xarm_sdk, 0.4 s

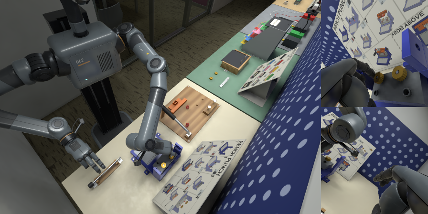R 478 -242 140, 49 7 -87, 86 13 50, 96, tips 17 -13 122, 29 106 123, 6 107 125, -13 40 67. L 622 59 58, -6 30 -95, -70 -69 -18, 48, tips 17 -3 124, 28 -92 125, 6 -44 75, -13 -40 66. Base. Camera 821 -184 874, -44 40 -80, 64 77 4
right.set_servo_cartesian([478.5, -242.4, 140.5, 150.2, -0.1, 98.5])
right.set_gripper_position(850)
right.move_thumb(16.8, -13.0, 121.8)
right.move_index(29.1, 106.0, 123.5)
right.move_middle(5.6, 107.0, 124.6)
right.move_ring(-13.1, 40.0, 66.9)
left.set_servo_cartesian([621.9, 58.5, 58.0, -169.5, 14.7, -43.0])
left.set_gripper_position(428)
left.move_thumb(16.9, -3.3, 123.6)
left.move_index(27.7, -92.3, 124.7)
left.move_middle(5.6, -43.9, 75.4)
left.move_ring(-13.1, -40.1, 66.5)
base.move(0.0, 0.0, 0.0)

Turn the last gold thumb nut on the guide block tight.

right.set_servo_cartesian([479.3, -245.7, 139.2, 150.3, -0.2, 98.5])
right.move_thumb(16.8, -12.7, 121.9)
right.move_index(29.1, 105.9, 123.5)
right.move_ring(-13.0, 40.1, 67.2)
left.set_servo_cartesian([630.2, 31.7, 56.8, -169.6, 14.8, -43.6])
left.set_gripper_position(434)
left.move_thumb(16.9, -3.9, 123.6)
left.move_index(28.1, -93.4, 124.4)
left.move_middle(5.6, -43.8, 75.8)
left.move_ring(-13.2, -40.2, 66.3)
base.move(0.3, 0.0, -0.1)
